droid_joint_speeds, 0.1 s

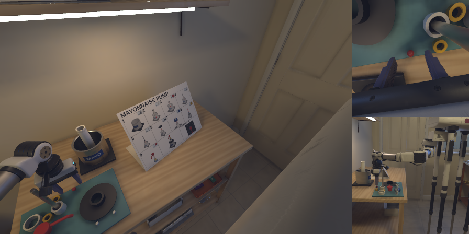R joints -72 88 95 107 93 86 143, 698 148 53, 0 0 -100, -2 100 0, 56. Torso joints 687. Base. Camera 239 -49 638, 62 -44 -65, -58 -82 0

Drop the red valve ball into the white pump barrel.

[0.04, -0.11, 0.14, -0.05, 0.14, -0.11, 0.00, 0.68, 0.000, 0.000, 0.000, 0.00]
